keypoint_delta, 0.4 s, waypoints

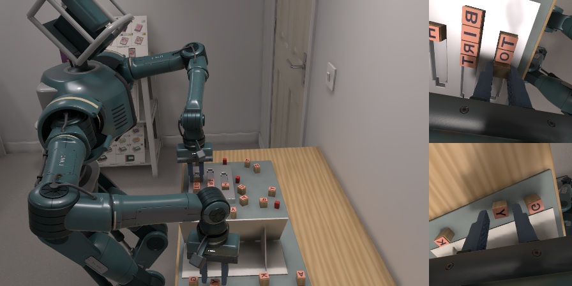R -19 700 634, -1 100 -1, -99 -1 15, 35. L -78 700 1051, 0 100 0, -100 0 -4, 21. Base. Camera 751, -1 48 88, 100 3 0

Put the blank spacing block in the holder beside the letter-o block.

R500519501466499505535500494 L500511497486501499516501501 B500500500
